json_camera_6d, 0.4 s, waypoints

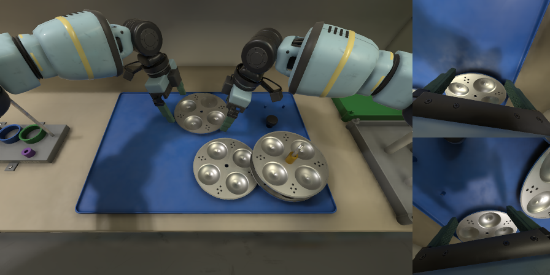R 64 -77 548, -25 49 83, -21 81 -55, 110. L -93 -104 568, 25 59 77, 21 -81 55, 110. Base. Head 0 56. Camera 442, 0 -56 -83
{"right": {"position": [0.064, -0.077, 0.548], "rotation": [0.945, 0.311, 0.102, -0.208, 0.811, -0.546], "gripper": 0.110}, "left": {"position": [-0.093, -0.104, 0.568], "rotation": [-0.945, -0.026, 0.326, 0.212, -0.809, 0.549], "gripper": 0.110}, "base": [0.000, 0.000, 0.000], "head": [-0.001, 0.971]}

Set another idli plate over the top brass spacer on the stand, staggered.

{"right": {"position": [0.056, -0.071, 0.559], "rotation": [0.945, 0.311, 0.101, -0.209, 0.811, -0.546], "gripper": 0.110}, "left": {"position": [-0.085, -0.096, 0.576], "rotation": [-0.945, -0.026, 0.326, 0.211, -0.809, 0.549], "gripper": 0.110}, "base": [0.000, 0.000, 0.000], "head": [-0.001, 0.971]}
